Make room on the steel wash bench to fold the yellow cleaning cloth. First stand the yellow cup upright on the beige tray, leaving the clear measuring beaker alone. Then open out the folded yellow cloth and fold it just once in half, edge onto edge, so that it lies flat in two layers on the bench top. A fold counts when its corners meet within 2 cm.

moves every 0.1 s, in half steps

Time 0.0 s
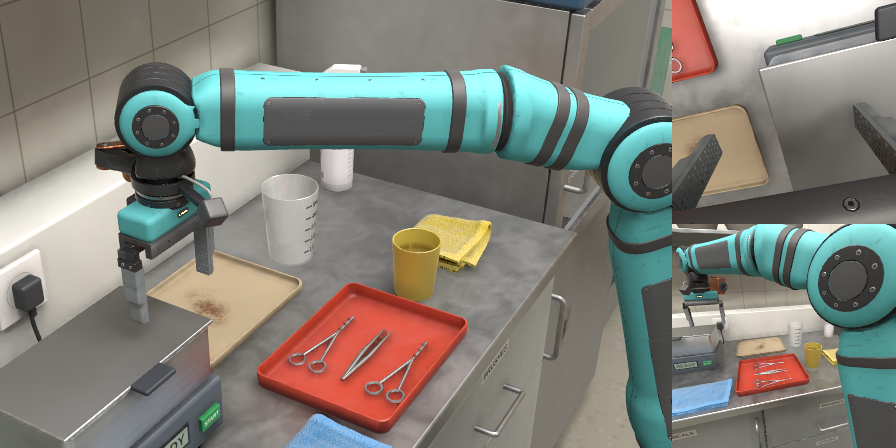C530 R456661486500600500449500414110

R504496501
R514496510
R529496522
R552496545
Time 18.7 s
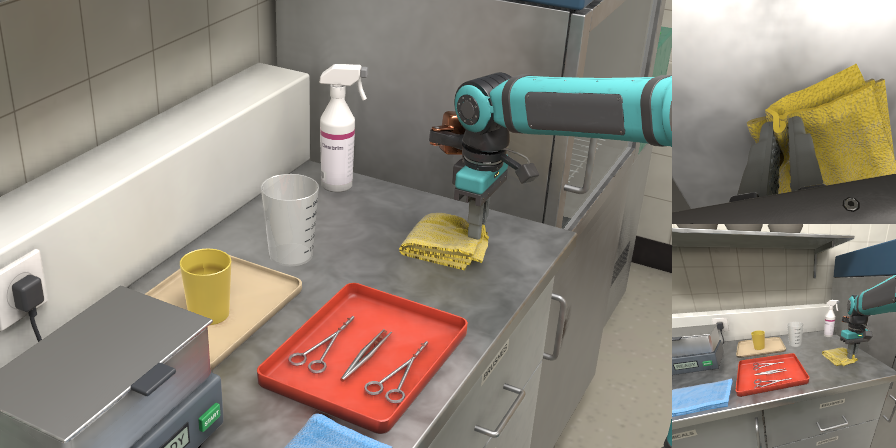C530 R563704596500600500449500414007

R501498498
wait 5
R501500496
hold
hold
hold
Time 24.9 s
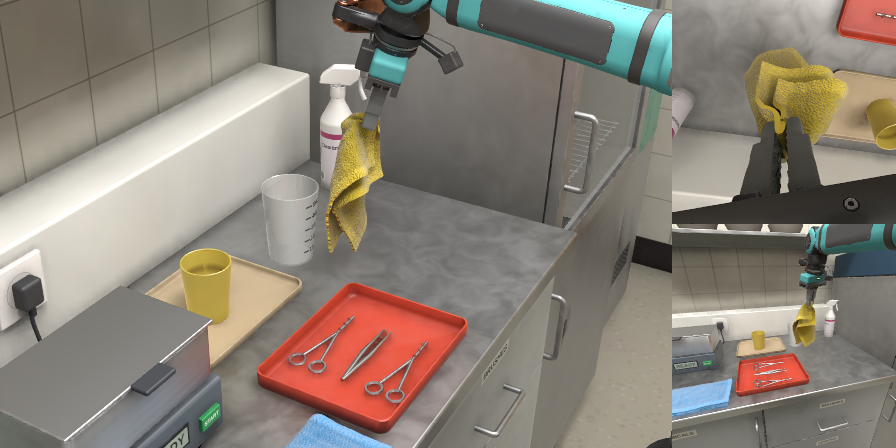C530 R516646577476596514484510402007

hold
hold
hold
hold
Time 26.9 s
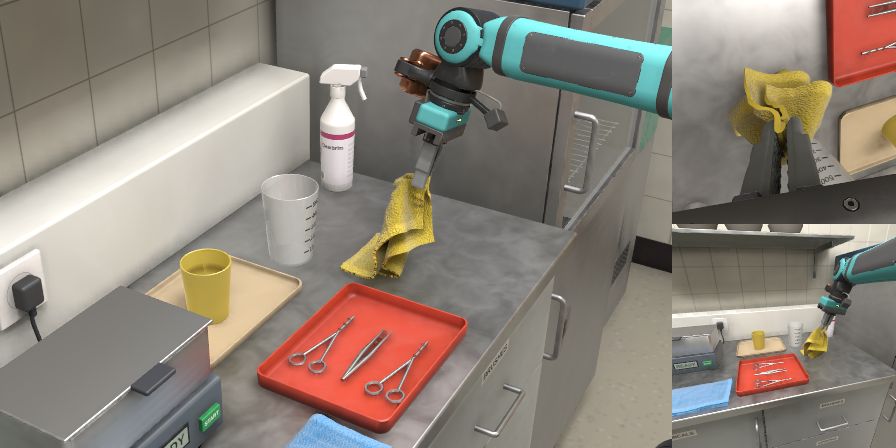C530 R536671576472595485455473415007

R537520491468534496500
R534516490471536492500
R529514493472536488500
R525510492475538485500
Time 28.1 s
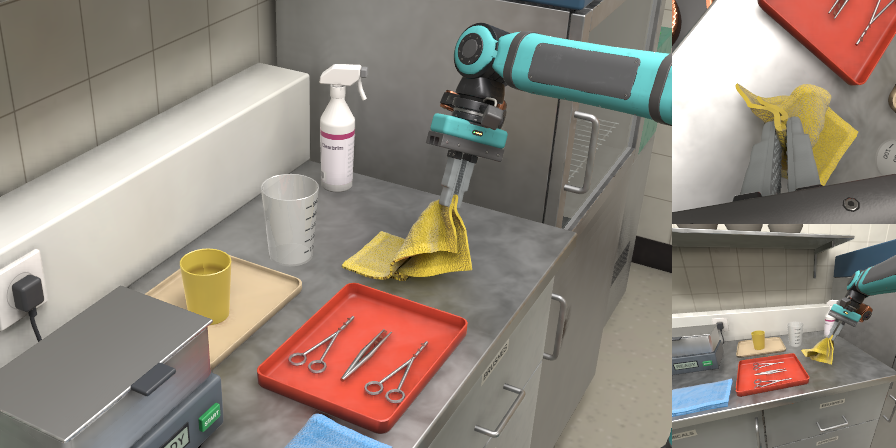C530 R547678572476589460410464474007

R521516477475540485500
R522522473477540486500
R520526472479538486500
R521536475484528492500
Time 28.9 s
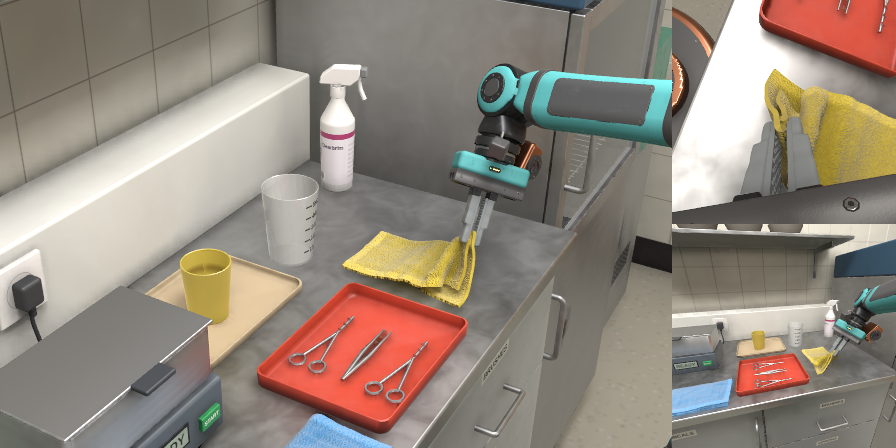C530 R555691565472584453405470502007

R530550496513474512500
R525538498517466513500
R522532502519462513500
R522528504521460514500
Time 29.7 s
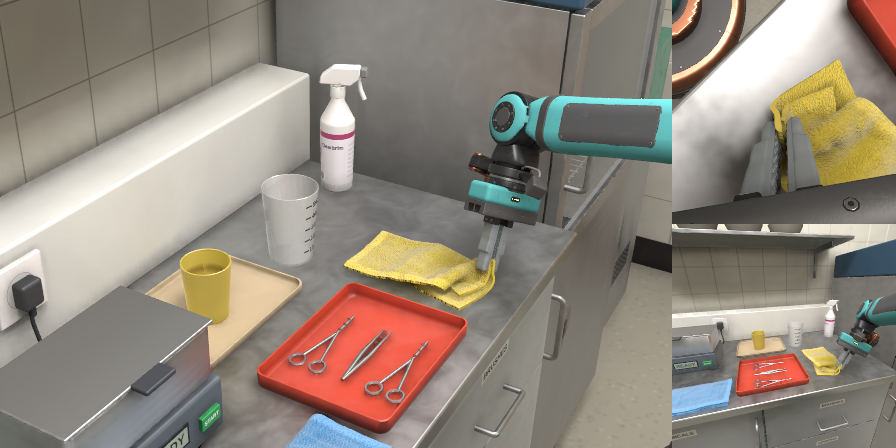C530 R562703566478589461419461457007

R514514502525460507500
R512514501525460507500
R512512501523462506500
R510508503517472505500
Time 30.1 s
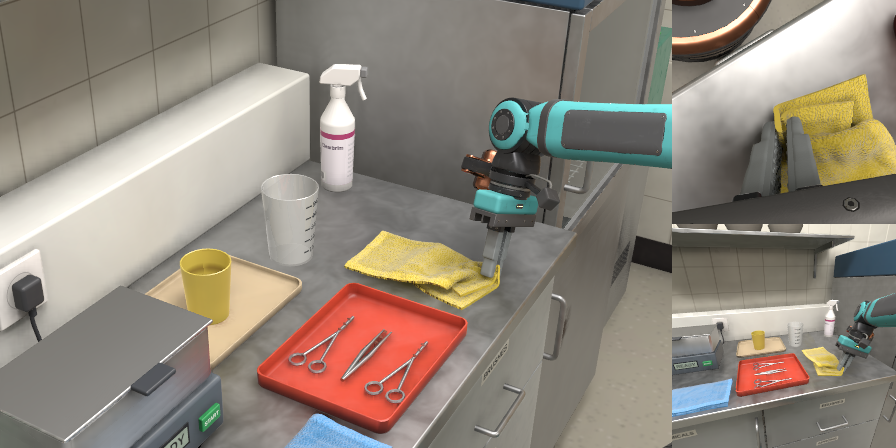C530 R564705567482593469432465435007

hold
hold
hold
hold
R502496499503488505500
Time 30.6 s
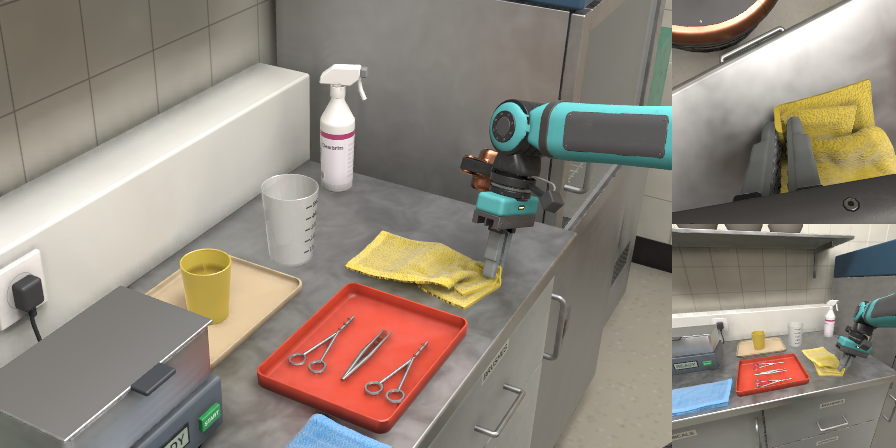C530 R565705567483594470435467431007

R502494499504476507500
R504492499506466510500
R504492499507464512500
R504492499507462512500
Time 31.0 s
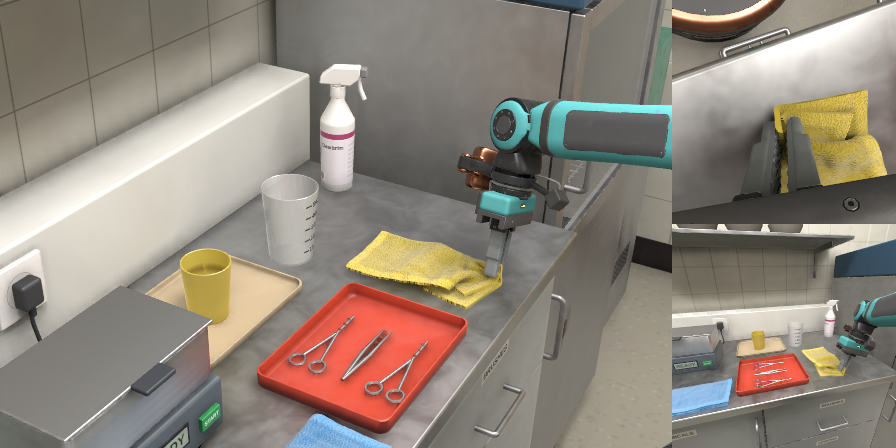C530 R565705567483594470448466422007

R504494499510462511500
R506498500510462509500
R506502502510464509500
R506502500510464509500
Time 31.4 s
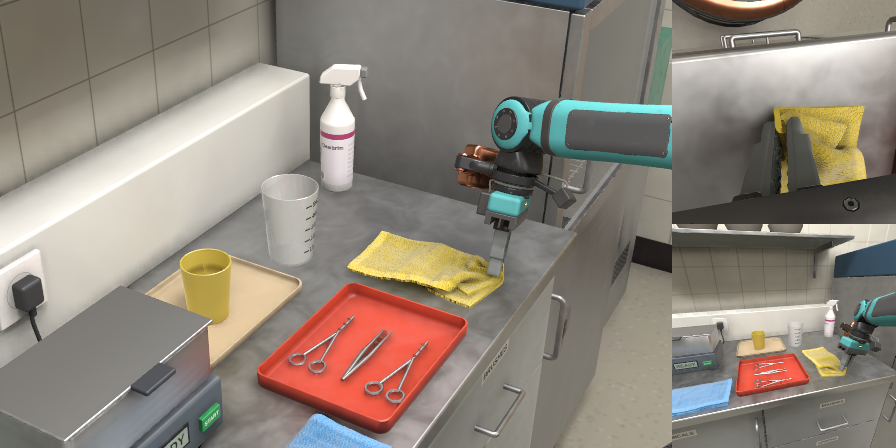C530 R566704567484594472468468411007

R504504501510466509500
R502502499507474506500
hold
hold
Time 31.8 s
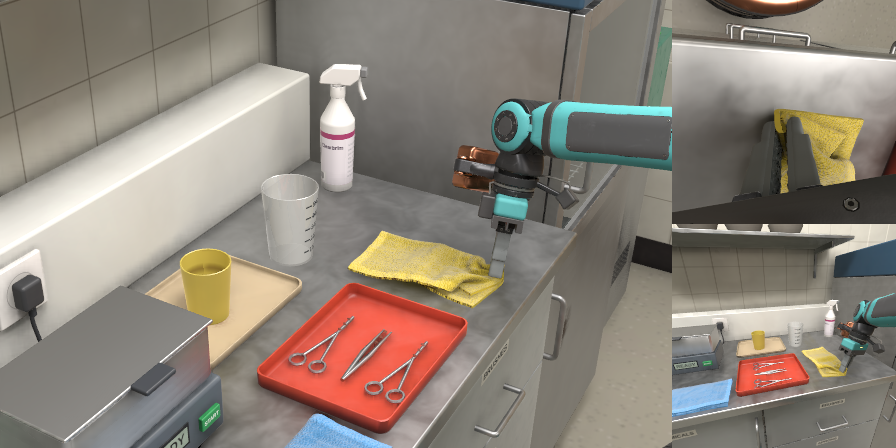C530 R566705567484595473484471406007

hold
hold
R502498501502500501525
hold
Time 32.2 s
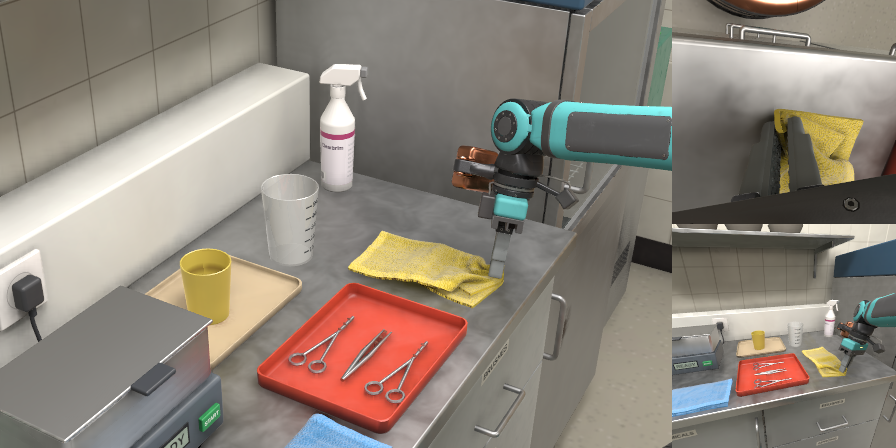C530 R566705567484595473484471406018

hold
hold
R505494503503506497500
R511488513509516490500
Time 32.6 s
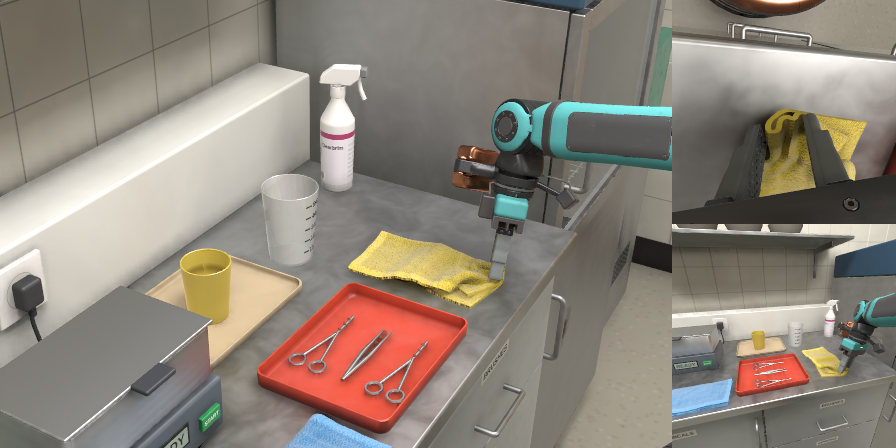C530 R566705567484595474484471406032

R514480518514526485500
R511474520517532482500
R505470514520534480500
R498466508522534481500
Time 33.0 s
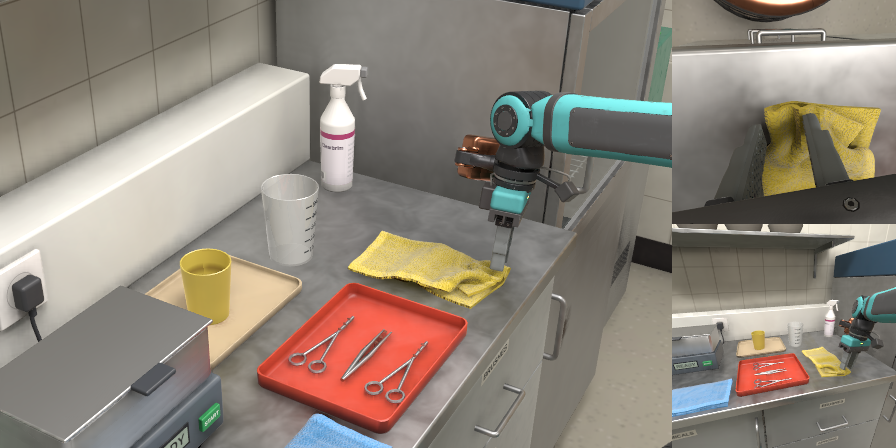C530 R568702570490598484466482408032

R490466497521534483500
R483470485519534484500
R473480470514538487500
R462492455508540492500
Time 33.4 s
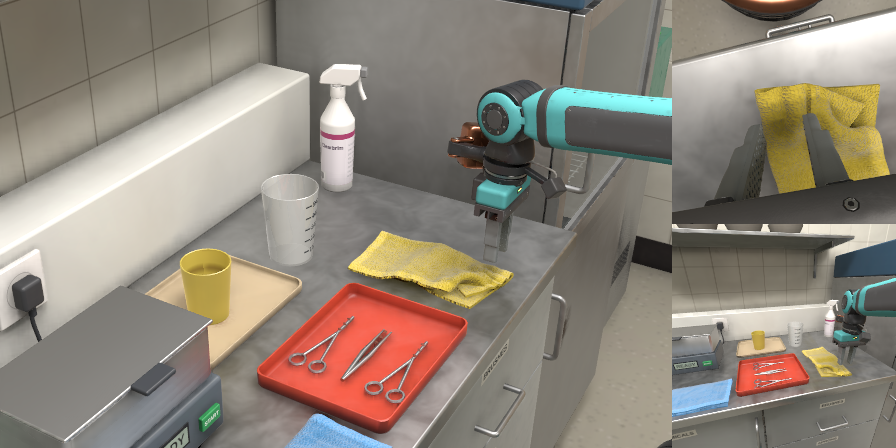C530 R565697569498600496448496415032

R457500445505540495500
R457504443505536497500
R467504454502526499500
R480502472502516501500
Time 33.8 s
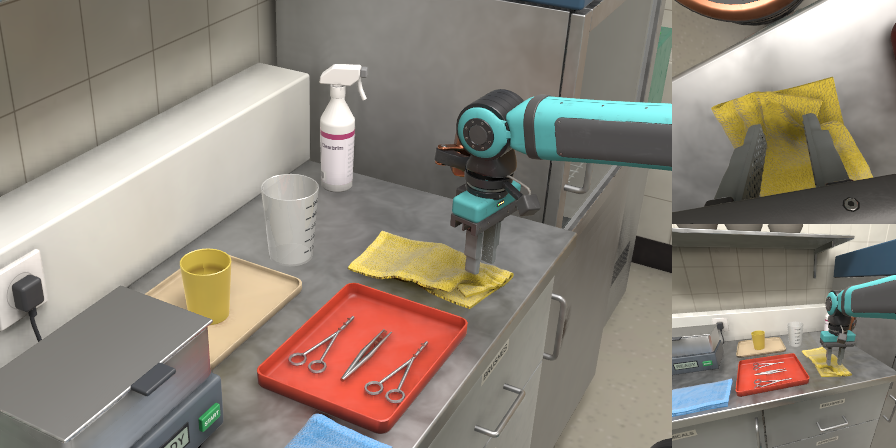C530 R558697560500600500431500428032

hold
hold
hold
hold
R497508497500512500497
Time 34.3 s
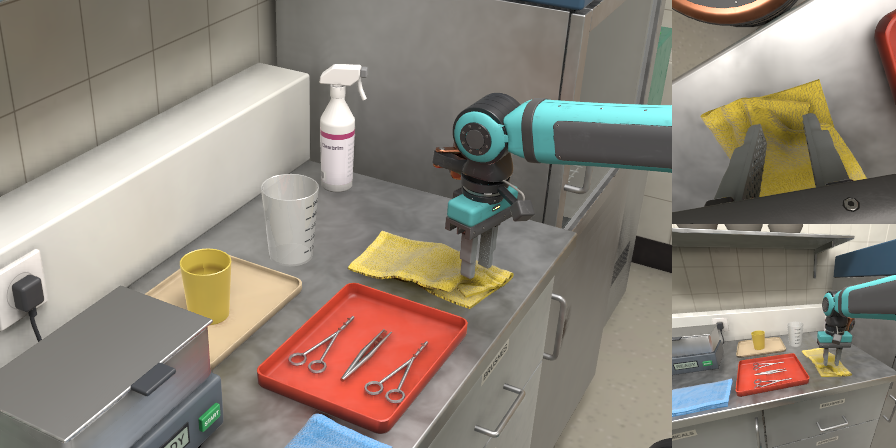C530 R557698559500600500429500430032

R491518494500526500500
R486528492498536499497
R484530492498540499500
R486530492500534500497
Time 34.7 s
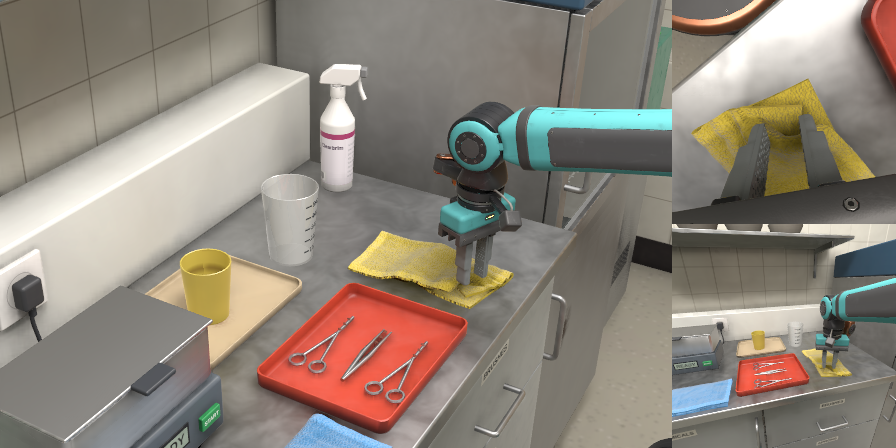C530 R555701558500600500418500443026

R489528493500528500500
R495526495
R499522496500508500500
R501514498
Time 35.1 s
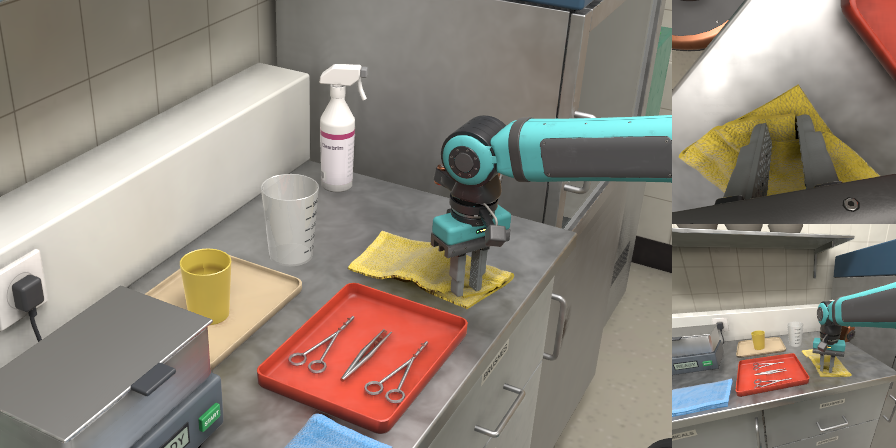C530 R554706557500600500412500453023

hold
hold
R501502498500500500497
hold
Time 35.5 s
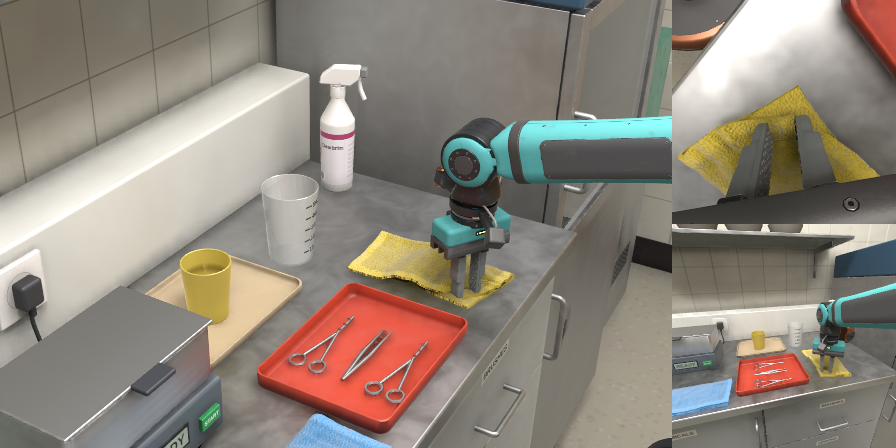C530 R554706557500600501411501454021

R501502498500500500497
hold
R501502498498500501497
hold
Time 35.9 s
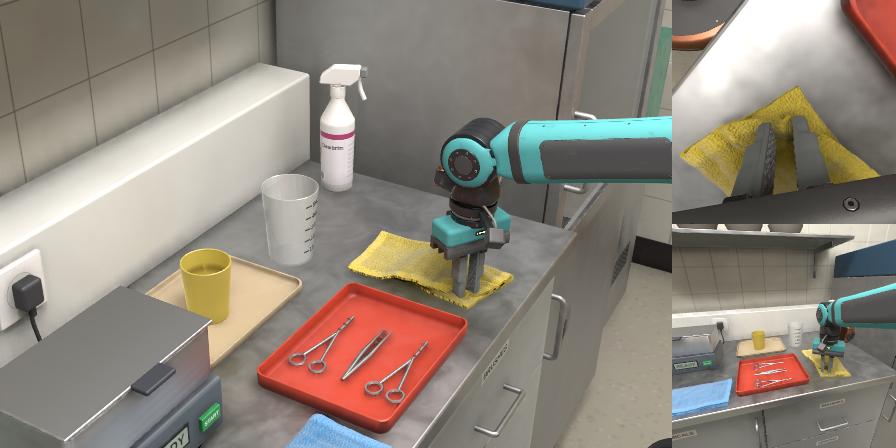C530 R554706557500600500411500454016

R501502498499500502497
hold
R501502498500500500497
hold
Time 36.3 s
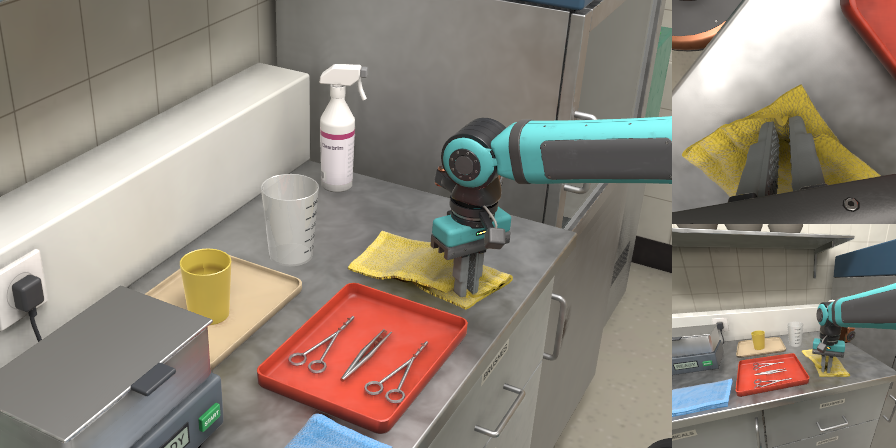C530 R554706557500600500411500454011

R500502500498498499497
hold
R501502498499498502497
hold
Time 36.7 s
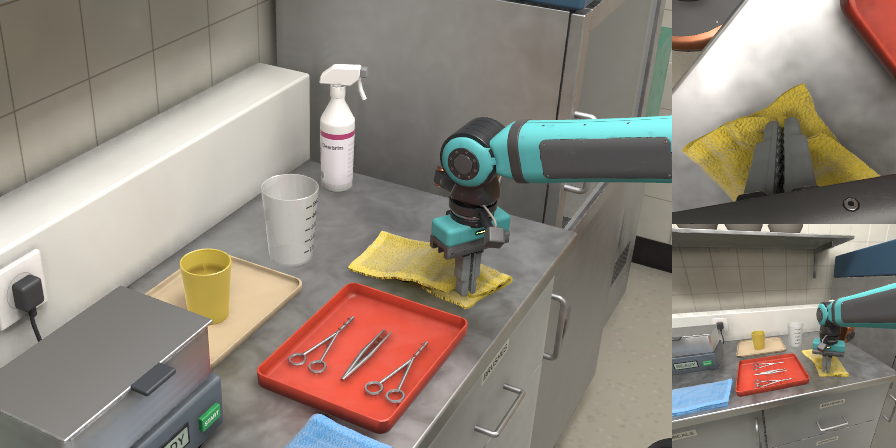C530 R553706557500600500411500454004

hold
R502502499500500500500
R502498501
R505482503500498500507
R512460509500496500500
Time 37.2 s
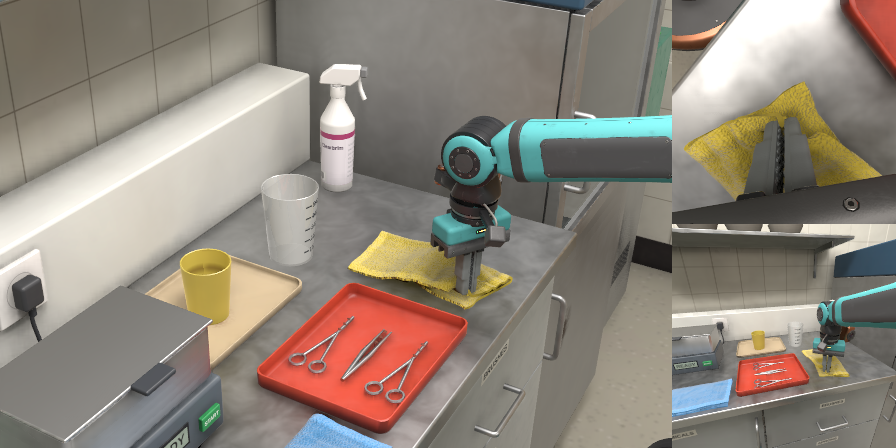C530 R554705557500600500412500453004

R521434522501490498500
R532416535502484499500
R543414549503476497500
R554422560503470495500
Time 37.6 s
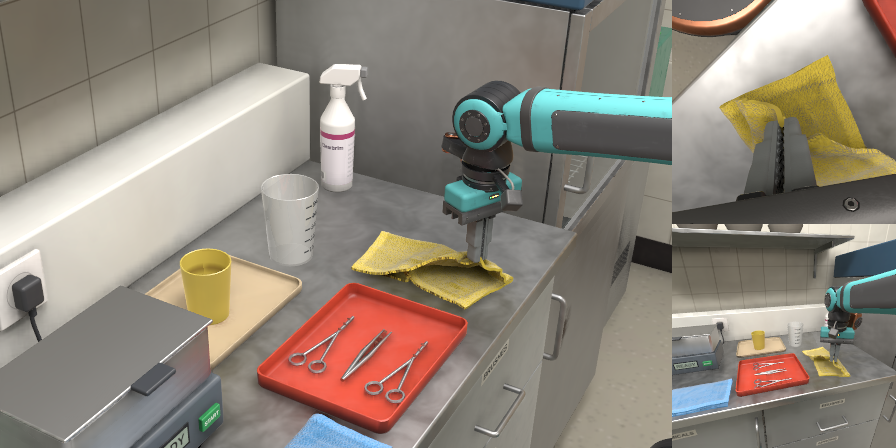C530 R559693563501600501416501445004

R564440571505466495500
R570458581506462493500
R575482584506460493500
R574502586506460493500
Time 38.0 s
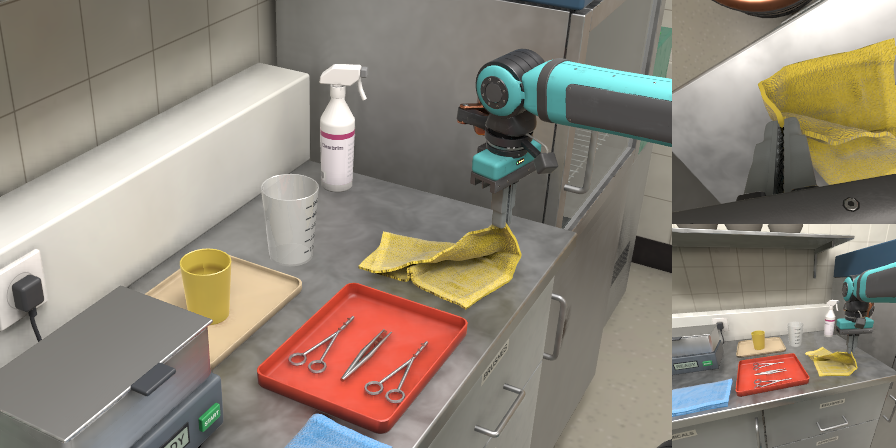C530 R569686576503600504430505429003

R573528583506460493500
R568548578506464493500
R559568567505468495500
R550578555505474495500
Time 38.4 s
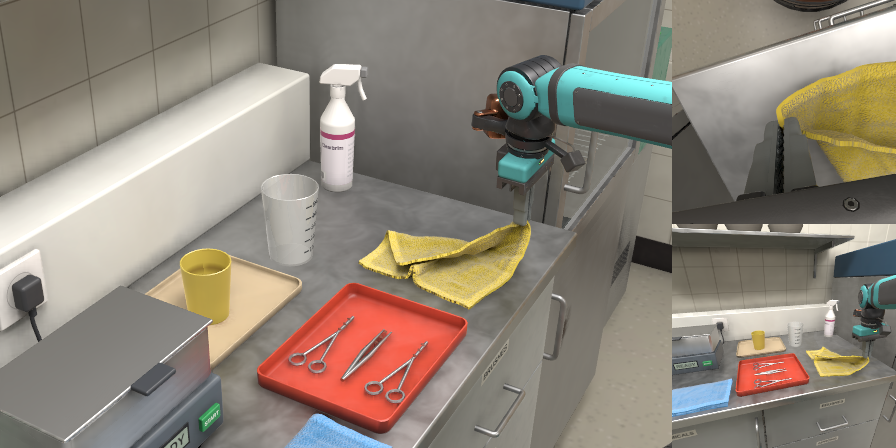C530 R580694589505600507446508416003

R537574539505480497500
R526562526502486499500
R513538514
R507518504500496500527
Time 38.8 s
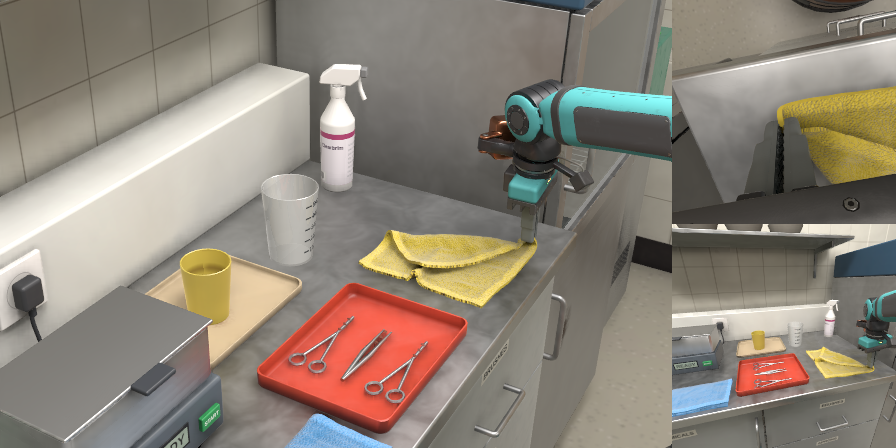C530 R584704594505600508452510413003

R502504501
hold
hold
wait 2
R505478503
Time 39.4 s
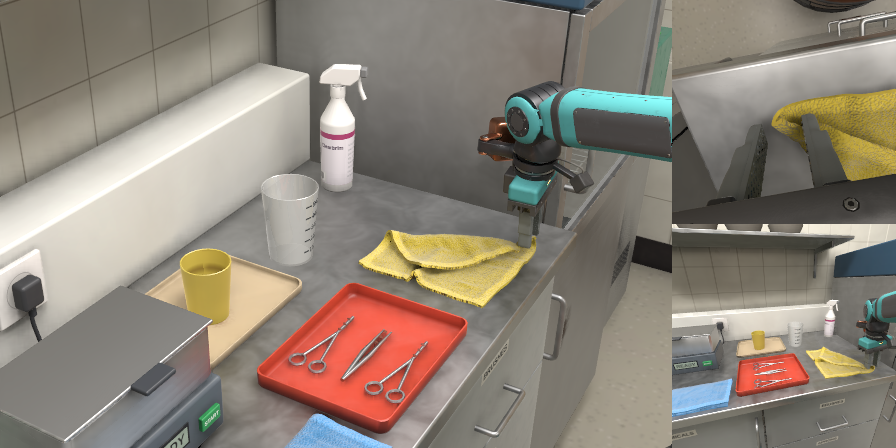C530 R584704594505600508453510412030

R504460507500500500497
R495448503500490500500
R479452494498480499500
R461468482498468499500
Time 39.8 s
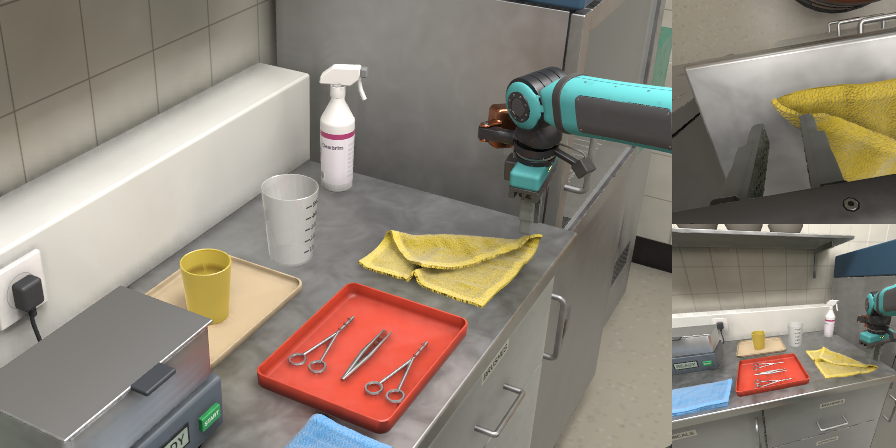C530 R583698594505600508457510410027

R449482472496460501500
R443494464496456501500
R441496464494456500500
R439498463494456500500
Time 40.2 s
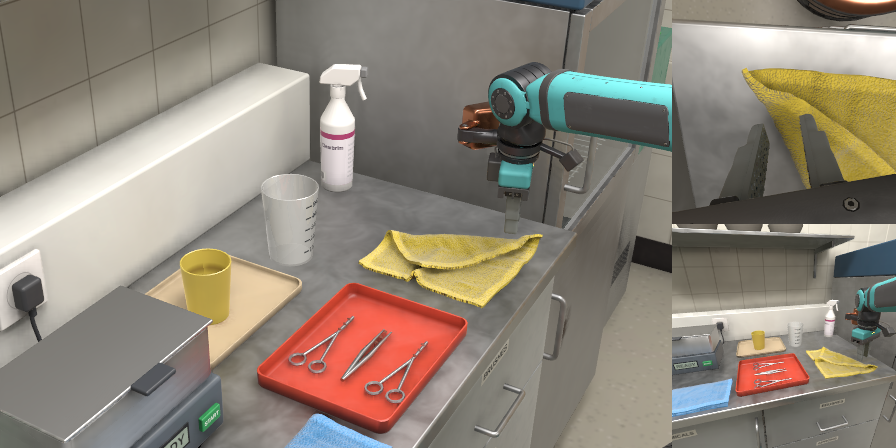C530 R574696589503600507479508403027

R439498463493456502500
R440498461493456502500
R440496461493456502500
R440496461493454502500
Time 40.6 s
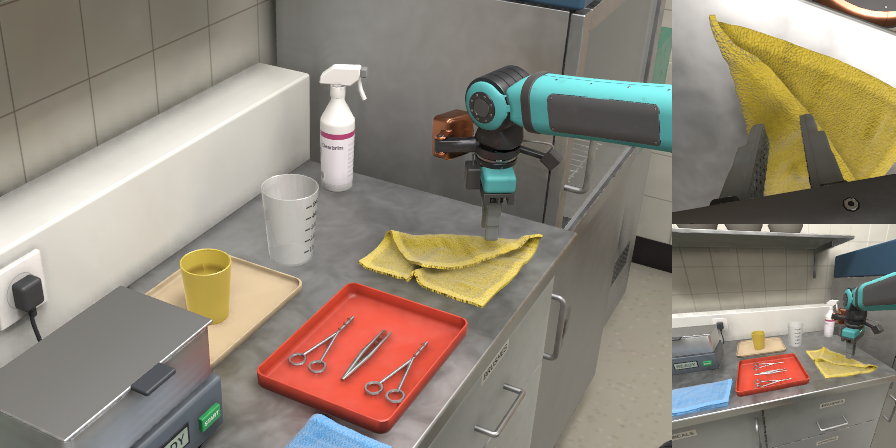C530 R564696583502600504504504400027

R439498463495454503500
R438504461495456503500
R436510460496460501500
R439516463496468501500
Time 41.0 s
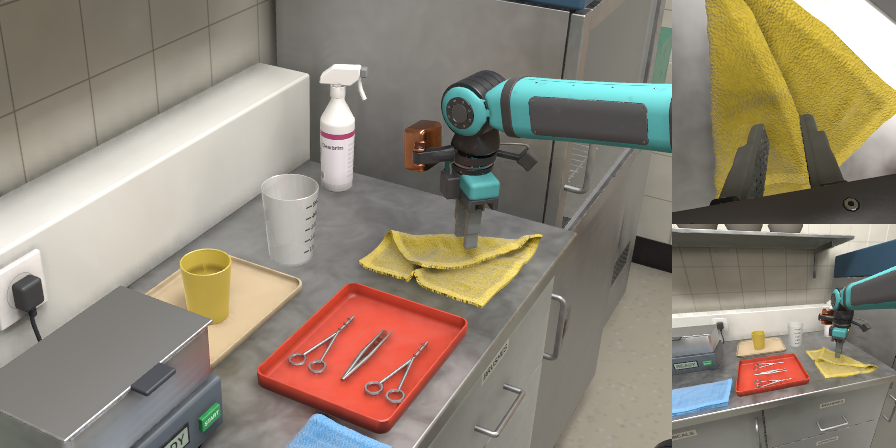C530 R554696577500600502529502404027

R448520470496474501500
R466516481
R482508489
hold
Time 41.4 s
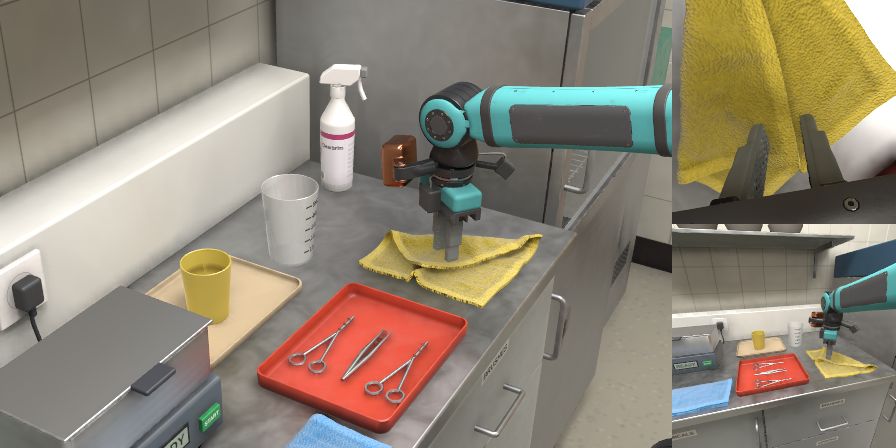C530 R547699573500600500540500408027

hold
hold
R494512498500502500497
R488524499500504500500
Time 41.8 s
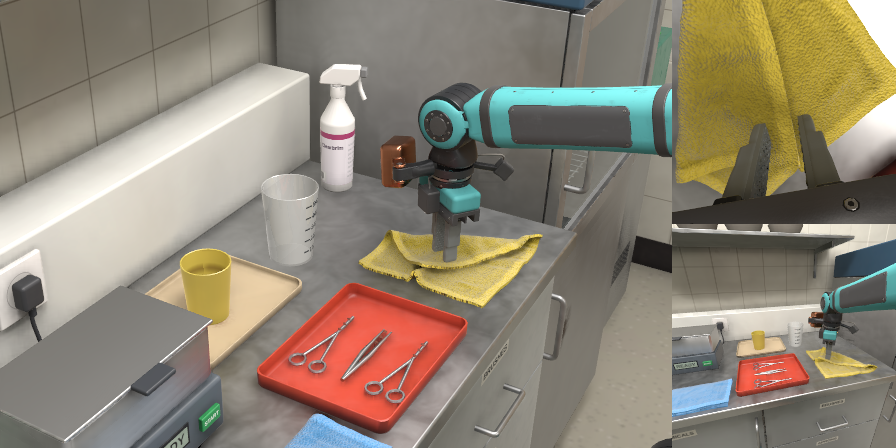C530 R546700573500600500539500408024

R486532498500506500500
R490530499
R496524499
R500520500
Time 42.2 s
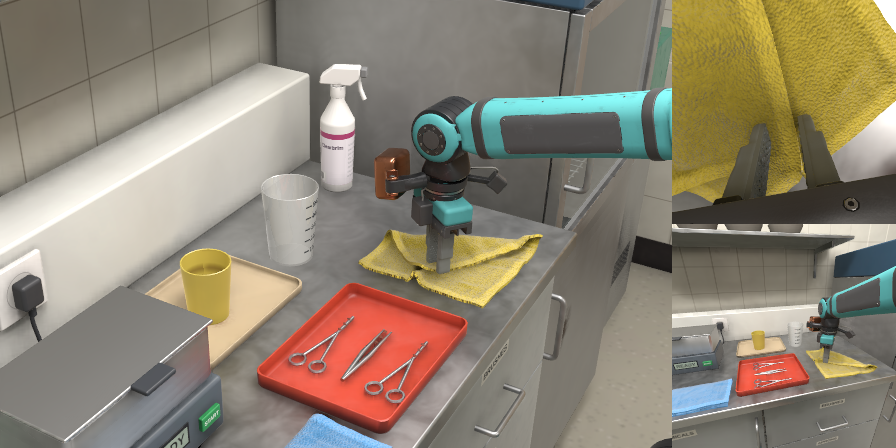C530 R544705573500600500537500407024

hold
hold
hold
R501498498500500500497
hold
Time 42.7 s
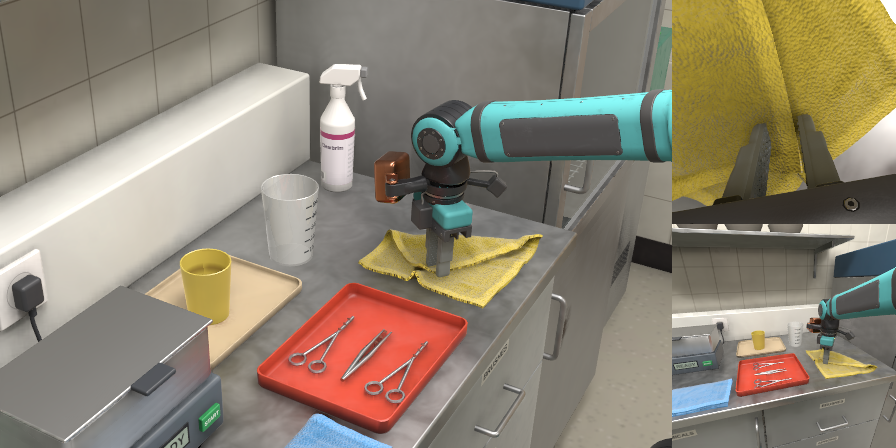C530 R544706573500600500537500407023

hold
R502500499500500500497
hold
R502500499500500500497
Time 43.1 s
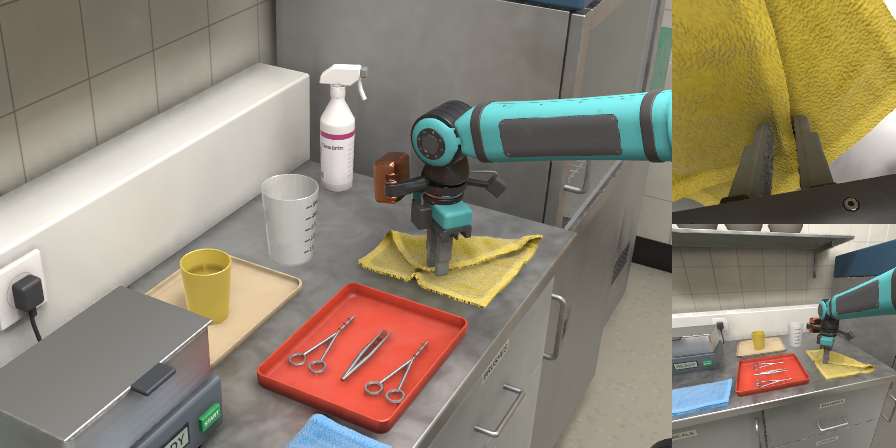C530 R544706573500600500537500407019

hold
R502498501500500500497
hold
R501498498500500500497
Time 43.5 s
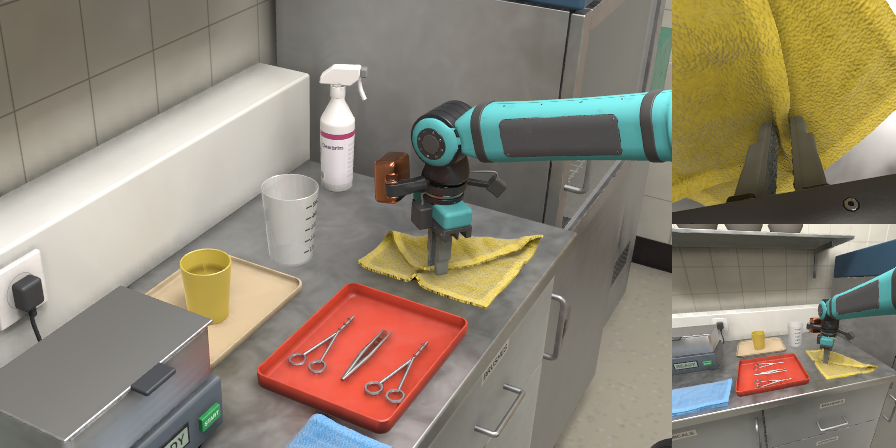C530 R544706573500600500537500407013

R501498498
R501498498500500500497
hold
hold
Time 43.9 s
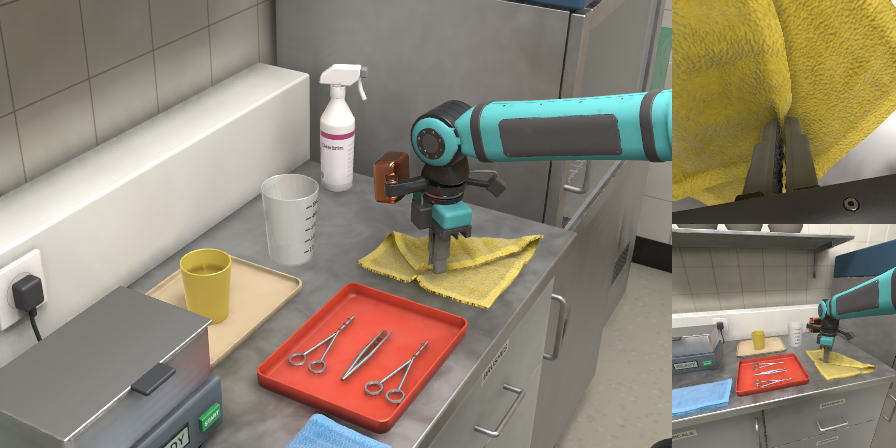C530 R544706573500600500537500407005

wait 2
R503478505500504500500
R502454515502510501500
R504426532502518501500
R506412547502526501500
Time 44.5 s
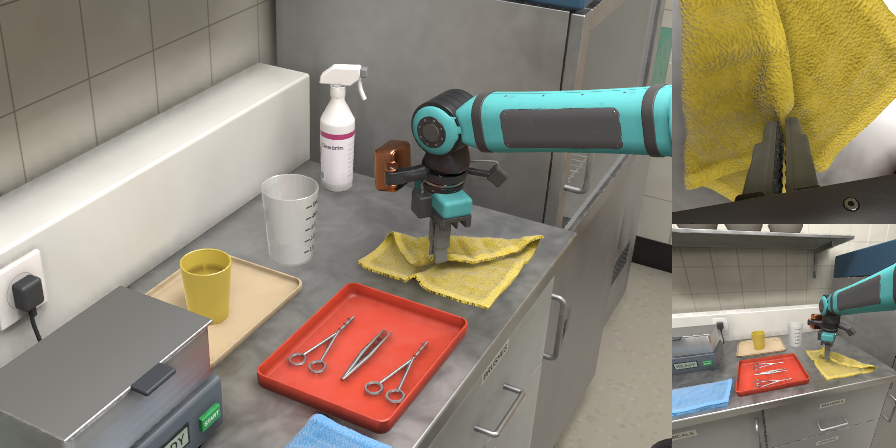C530 R544701575500600500533500406005

R507412566504536501500
R509424577504544501500
R509444585506548502500
R508464587506548502500
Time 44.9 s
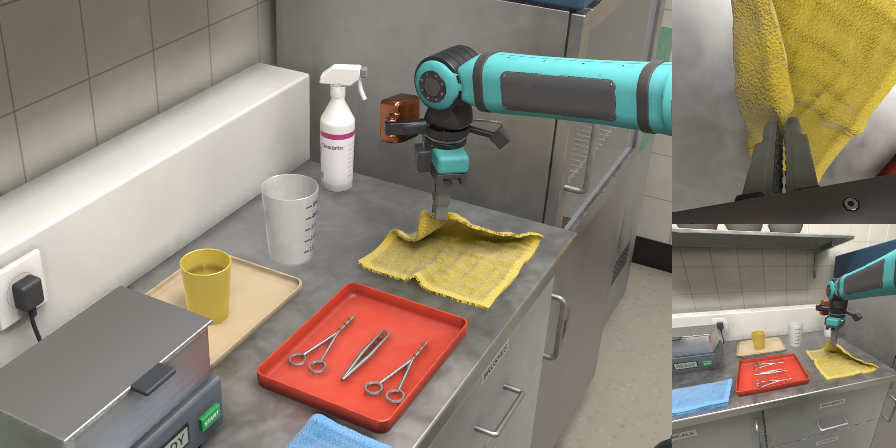C530 R545688587499600502511502401005

R508486589506548502500
R508502587506548502500
R508524589506548502500
R508542587506548502500
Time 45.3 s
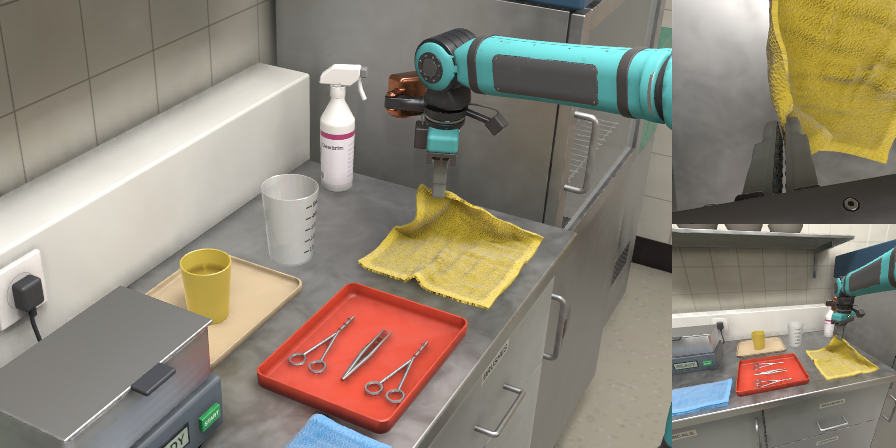C530 R546687602499600505483505401005

R508564579504544501500
R508578570504540501500
R507578552504530501500
R505564535504520499500
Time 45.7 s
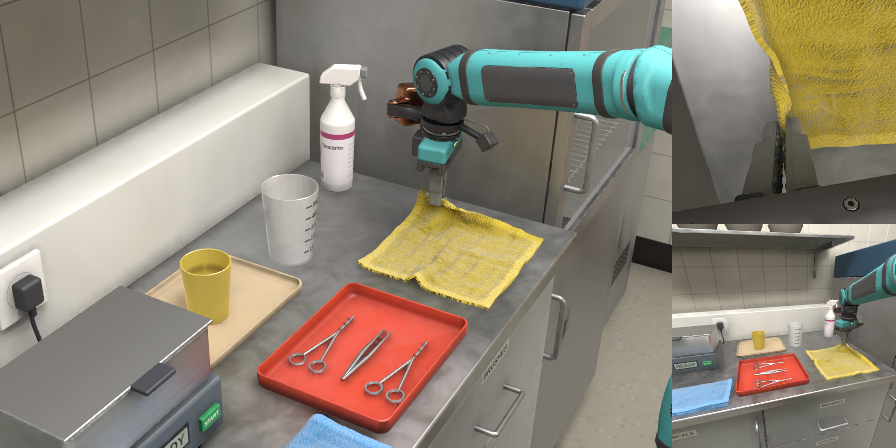C530 R547699614500600507461506408005

R502538517
R502518507502504501525
hold
hold
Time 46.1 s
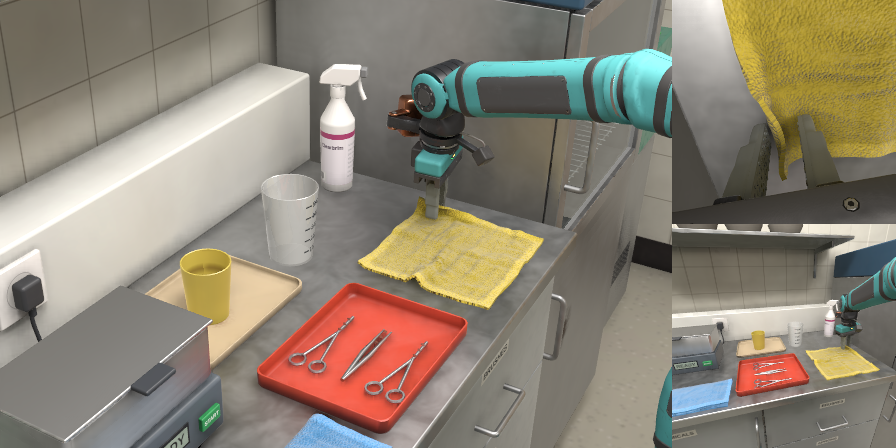C530 R547704616500600508457507410030

hold
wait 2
R503476505
R507458506
R512440487
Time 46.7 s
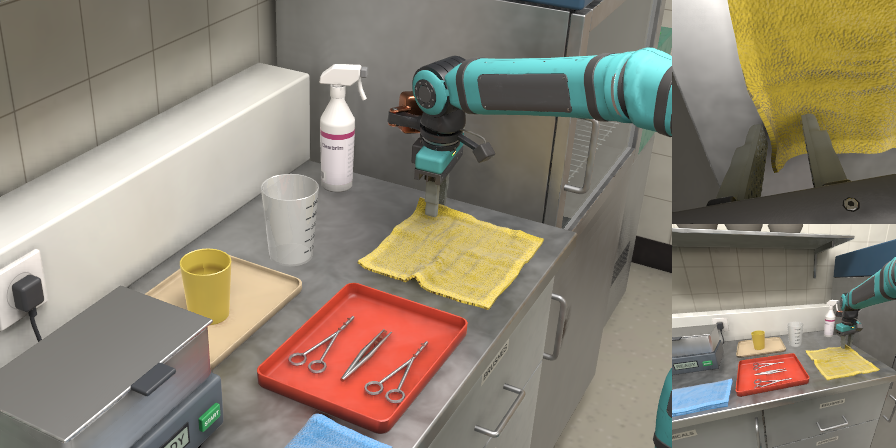C530 R547702617500600508457507410030

R518440455498502499500
R521454414496504499500
R522474384496506499500
R521492367496506501500
